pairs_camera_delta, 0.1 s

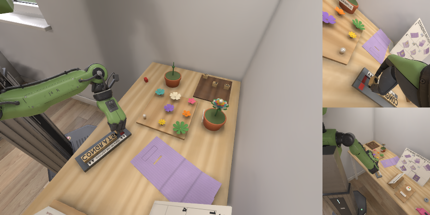R -180 83 611, -22 72 66, 72 58 -39, 12, tips 14 28 124, 15 64 126, 7 45 64, -11 42 57. Base. Camera 565, -1 -67 -74

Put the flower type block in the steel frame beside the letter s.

position x=+0 y=+4 z=+4 rotation rx=+0.0 ry=-0.3 rz=-0.3 grip=-12 thumb thumb_x=+2 thumb_y=+8 thumb_z=-1 index index_x=+1 index_y=-8 index_z=-2 middle middle_x=+0 middle_y=+0 middle_z=+0 ring ring_x=+0 ring_y=+0 ring_z=+0 | base forward=+0 left=+0 turn_left=+0.0
